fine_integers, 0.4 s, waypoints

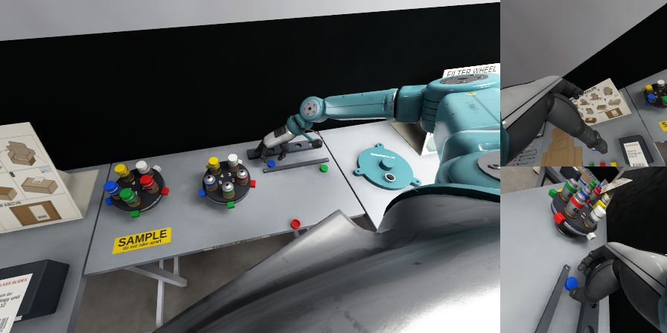R 437 -333 45, 0 1 -100, 50 87 0, 38, tips 15 20 125, 24 73 125, 6 73 125. L 446 351 529, 0 0 -100, -100 0 0, 96, tips 15 12 123, 21 -106 124, 4 -106 125. Base. Head -31 54. Camera 104 -38 590, 51 -31 -81, -52 -85 0
43651,-33324,4536,-8070,-30345,-85,3817,1459,1973,12452,2370,7276,12506,581,7305,12478,44573,35099,52859,22193,-22198,-1,9600,1515,1199,12310,2120,-10565,12424,411,-10618,12530,0,0,0,-5456,9386

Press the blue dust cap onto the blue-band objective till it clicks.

43665,-33356,4074,-8079,-30357,-59,3816,1465,1985,12453,2368,7345,12504,578,7264,12480,44534,35090,52823,22213,-22205,3,9600,1515,1199,12309,2120,-10565,12424,411,-10618,12530,0,12,4,-5428,9384
